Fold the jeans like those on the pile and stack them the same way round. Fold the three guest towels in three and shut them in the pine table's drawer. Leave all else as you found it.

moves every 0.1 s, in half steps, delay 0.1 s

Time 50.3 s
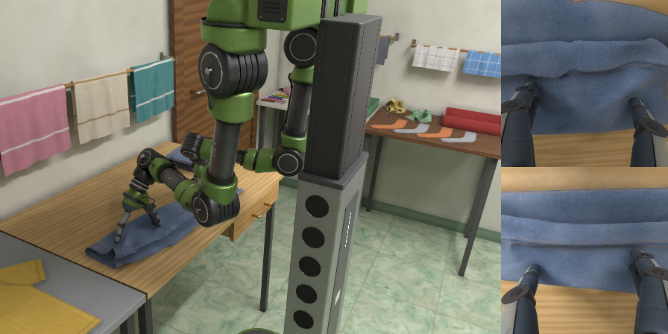C524 R460701632500600500456500410126t500425646i512574647m488574647e536645598 L413701564500600500433500425126t500576645i512426647m488426647e480644511

R523500488 L525500487
R523500488 L526500484t500499500
R521498489 L527500486
R521500489 L527498486
R521500489 L527498486
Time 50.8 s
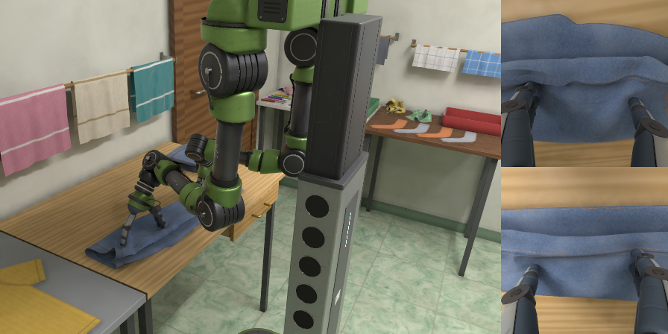C524 R464701630500600500456500410126t500425646i512574647m488574647e541645597 L418701561500600500433500425126t500575645i512426647m488426647e483645507

R521500489 L527500486
R521500489 L527500486
R521500489 L527500486
R520498490 L523498488
R518498491 L521498489i500500499
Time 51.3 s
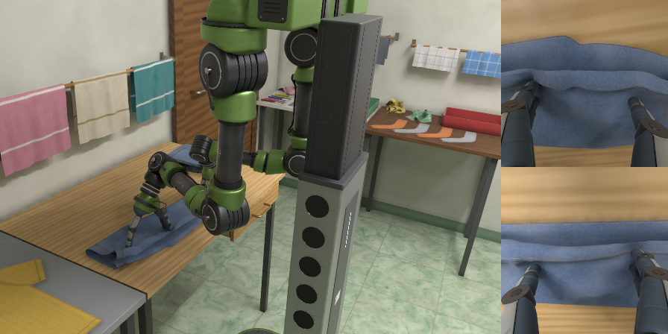C524 R468701628500600500456500410126t500425646i512574647m488574647e545645597 L423701559500600500433500425126t500575645i512426647m488426647e487645503

R514500493 L517500489
R511500494 L512500494
L507500496
hold
hold
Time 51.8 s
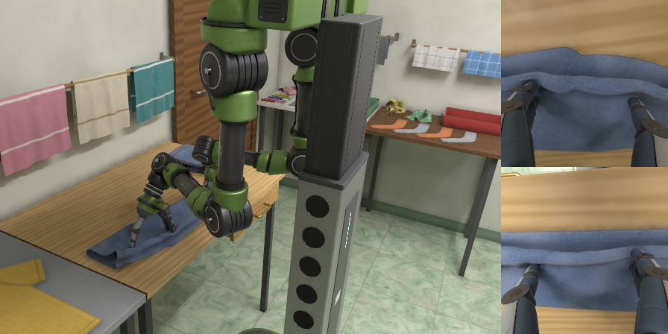C524 R470701627500600500456500410126t500425646i512574647m488574647e547645596 L425701557500600500433500425126t500575645i512426646m488426647e488645501

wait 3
L503498496
Rt500500499
Li500500501
hold
hold
Rt500500501
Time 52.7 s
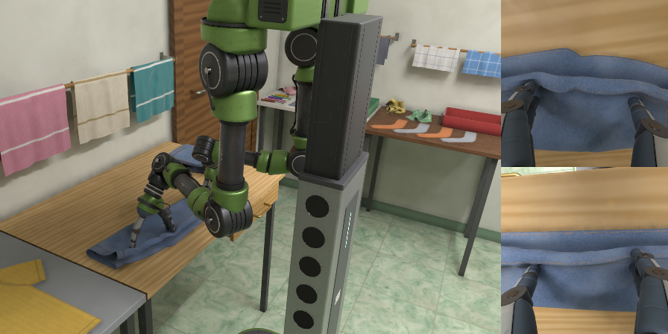C524 R470701627500600500456500410126t500425645i512574647m488574647e547645596 L426701557500600500433500425126t500575645i512426647m488426647e489645500

hold
hold
R504500495 L504500498
R508500494 L507500496
R512500494 L513500495
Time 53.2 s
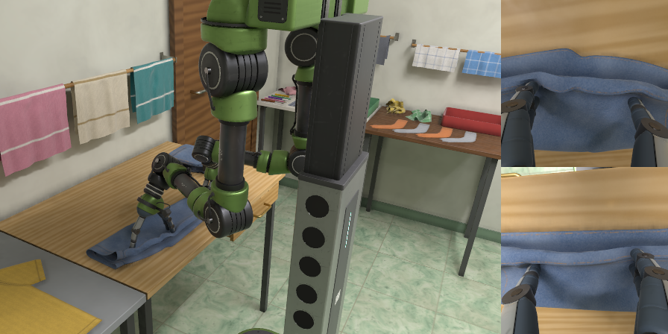C524 R470701627500600500456500410126t500425646i512574647m488574647e547645596 L426701557500600500433500425126t500575645i512426647m488426647e489645500

R518498491 L519500493
R521498489 L522500491502498499500i500500499
R523500488 L523500488
R523500488497500499500t500500499 L523500488
R523500488 L523500488
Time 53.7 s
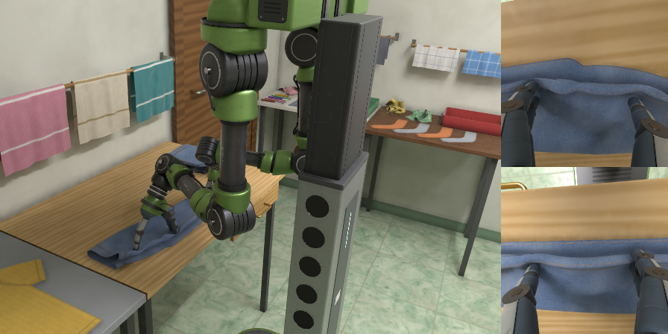C524 R473701625500600500456500410126t500425646i512574647m488574647e551644596 L429701555500600501434501425126t500575645i512427647m488426647e490645498

R523500488 L523500488500498500500
R523500488 L523500488
R523500488 L525500487
R523500488 L525500487499498498500
R523500488t500500501 L525500487t500501500
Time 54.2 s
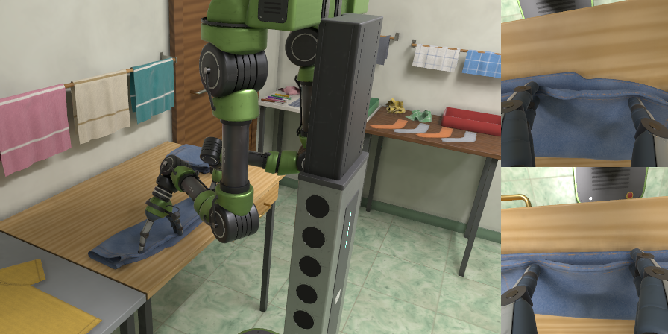C524 R478701623500600499456499410126t500425645i512574647m488574647e555644595 L434701553500600501435501424126t500575645i512426646m488426647e493645494

R521500489 L523500488500498500500
R521500489 L523500488500498500500
R521500489 L521500489500498500500m500501500
R518498491 L518498491t500499500
R512498494 L512498494
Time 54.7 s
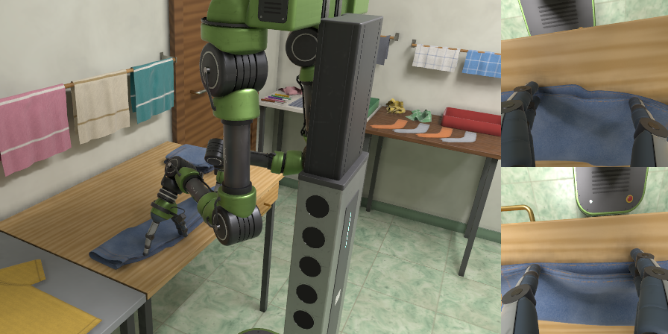C524 R482701621500600499456499410126t500425646i512574647m488574647e559643595 L438701551500600500436501423126t500576645i512426646m488426647e494644491

L509500495
L505500497
hold
R502500499
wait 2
R502496499 L502496499
R502484499e500484500 L500484500e500486500
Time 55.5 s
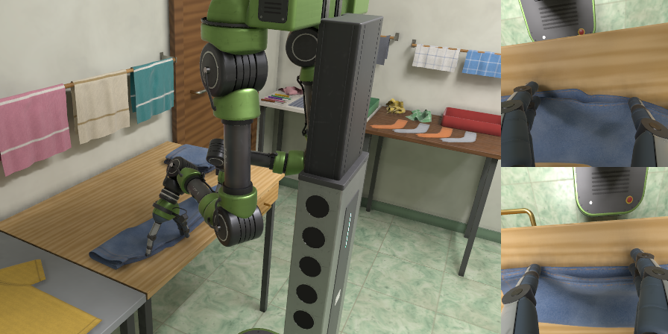C524 R483701620500600499456499410126t500425646i512574647m488574647e561643595 L439701550501600500436501423126t500575645i512426646m488427647e495644490

R502466499e500468500 L500466500e500468500
R502448499e500452500 L500448500e500452500
R502434499e500446500 L502434499e500446500
R502434499e500444500 L502434499e500444500
R500436500e500444500 L502438499e500444500
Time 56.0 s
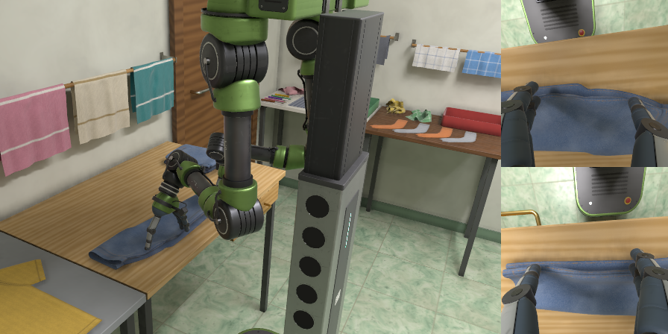C524 R483694620500600499456499410126t500425646i512574647m488574647e561637595 L439694550501600500436501423126t500575645i512426646m488427647e495638490

R502444499e500444500 L502444499e500444500
R502446499e500444500 L502446499e500444500
R502444499e500444500 L502444499e500444500
R502444499e500444500 L502444499e500444500
R502452499e500444500 L501452497e500444500
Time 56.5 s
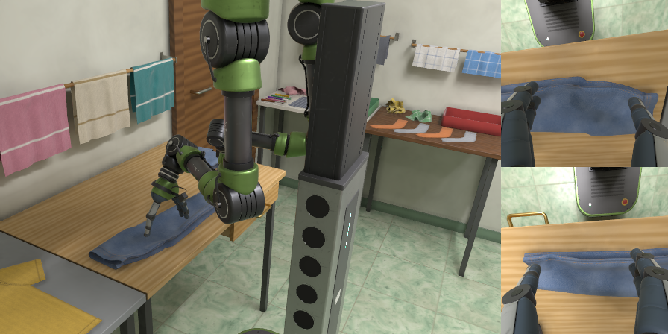C524 R483682620500600499456499410126t500425646i512574647m488574647e561626595 L439682550501600500436501423126t500575645i512426646m488427647e495627490

R502468499e500454500 L501468497e500454500
hold
hold
hold
hold
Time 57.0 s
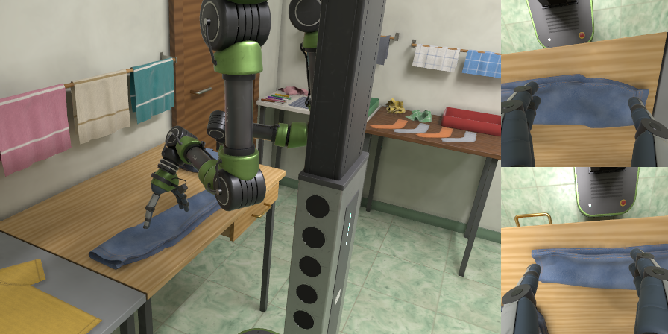C524 R483676620500600499456499410126t500425646i512574647m488574647e561618595 L439676550501600500436501423126t500575645i512426646m488427647e495619490

R500498500t500502500i500498500m500498500 L501498502501498502500t500498500i500503500m500501499
Rt500510500i500490500m500490500 L499500503503494501500t500489500i500511500m500509499
R501500502t500511500i500488500m500488500 L497502504504492500500t500488500i500513500m500511499
R502500504t500510499i500489499m500489499 L496502505507488501500t500488500i500512500m500512500
R503502505t500510499i500490499m500489499 L493504508509486500500t500489500i500512500m500512500
R501502506502500499500t500511500i500489500m500489500 L491506509510484502500t500488500i500513500m500513500
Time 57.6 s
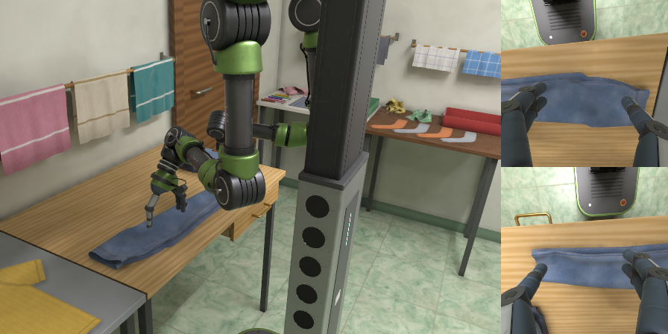C524 R483676621500600499456499410109t500436646i512562647m488562647e561618595 L438677551500600502439502421107t500563646i512439646m488438646e495619490

R502504508t500512500i500488500m500488500 L490508512512480501500t500488500i500512500m500512500
R502504508t500512500i500487500m500487500 L488508511514476502500t500489500i500512500m500512500
R503504510t500511500i500488500m500488500 L484508513516472501500t500488500i500512500m500513500
R501504511t500511500i500488500m500488500 L482508514517470502500t500488500i500512500m500512500
R502506512t500512500i500488500m500488500 L481510515517466502500t500488500i500512500m500512500
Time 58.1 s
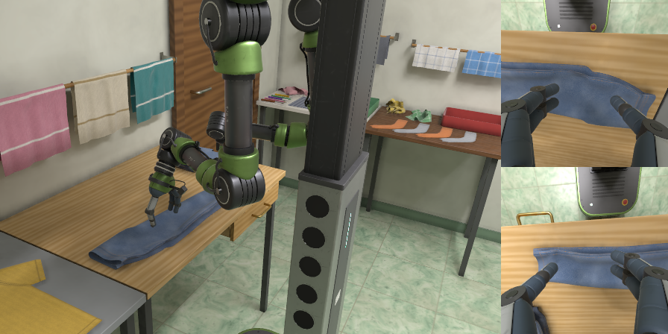C524 R483677622501600500456500410074t500453646i512544646m488544646e560618595 L436678553499599511451509413072t500545646i512457646m488456646e495619492

R500506513t500512500i500489500m500490500 L478510514519462501500t500498500i500502500m500502500
R501506515503500501500t500504500i500497500m500497500 L476510515519460501500t500488498i500509499m500510499
R501506515t500513497i500489498m500489498 L473508514519458501500t500498500i500501500m500501500
R503508514t500504499i500497500m500498500 L472508512519458501500t500488498i500509499m500509499
R503508514502500499500t500513497i500490498m500490498 L471508509519456501500t500500501i500500501m500500501
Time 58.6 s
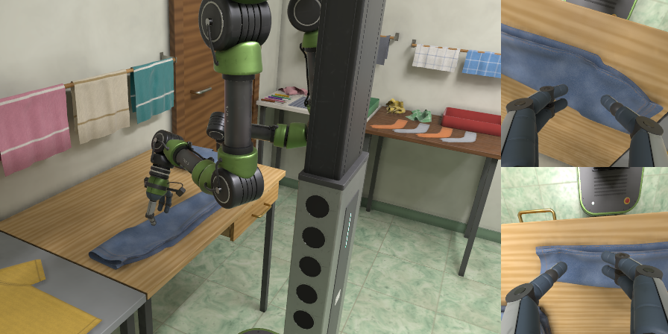C524 R483679625500600501456501410047t500467645i512532646m488532646e560618594 L431680557493597522474520405046t500531645i512469646m488469646e494620494

R503508514t500497501i500503501m500502501 L470508507519456501500t500491498i500507499m500507499
R501506515i500503501 L469506505518456500500t500504501i500498501m500499501
R501506515 L469506505516456501500i500498500
R501506515 L470504502516456501500t500505501
R501508515 L469506501513456500500m500498500
